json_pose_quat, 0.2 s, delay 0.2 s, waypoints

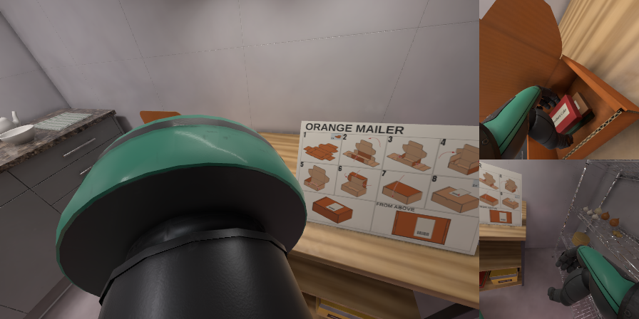R 442 -242 941, -5 36 -93, 92 37 9, 45, tips 15 17 124, 21 77 126, 4 77 125, -12 77 122, -27 80 109. L -123 707 831, -28 23 -93, -62 -79 -1, 69, tips 15 -5 124, 21 -88 125, 4 -88 125, -12 -89 121, -27 -89 109. Base. Head 76 36. Camera 81 85 1298, 11 78 -61, 96 -24 -13
{"right": {"position": [0.442, -0.242, 0.941], "rotation": [0.123, -0.542, -0.820, -0.136], "gripper": 0.045, "thumb": [0.015, 0.017, 0.124], "index": [0.021, 0.077, 0.126], "middle": [0.004, 0.077, 0.125], "ring": [-0.012, 0.077, 0.122], "little": [-0.027, 0.080, 0.109]}, "left": {"position": [-0.123, 0.707, 0.831], "rotation": [0.064, -0.929, 0.321, 0.173], "gripper": 0.069, "thumb": [0.015, -0.005, 0.124], "index": [0.021, -0.088, 0.125], "middle": [0.004, -0.088, 0.125], "ring": [-0.012, -0.089, 0.121], "little": [-0.027, -0.089, 0.109]}, "base": [0.000, 0.000, 0.000], "head": [1.327, 0.630]}

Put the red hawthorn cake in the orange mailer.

{"right": {"position": [0.442, -0.241, 0.942], "rotation": [0.122, -0.542, -0.820, -0.136]}, "left": {"position": [-0.123, 0.707, 0.851], "gripper": 0.070, "index": [0.021, -0.089, 0.125], "middle": [0.004, -0.089, 0.125], "ring": [-0.012, -0.090, 0.121], "little": [-0.027, -0.090, 0.109]}, "base": [0.001, -0.001, -0.001], "head": [1.322, 0.629]}
